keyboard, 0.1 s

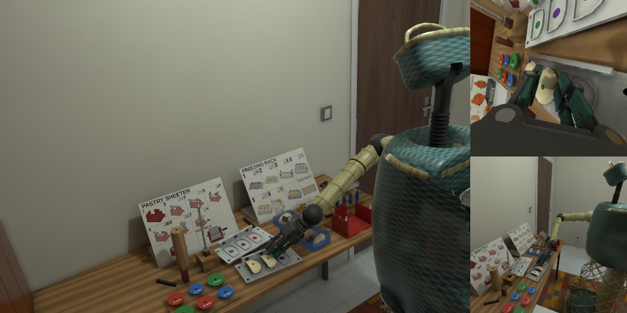R 50 983 1267, -77 63 -8, 59 76 26, 32. Base. Camera 1046, -4 39 92, 99 11 0

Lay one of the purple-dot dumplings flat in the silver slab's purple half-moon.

> d1 r6 w1
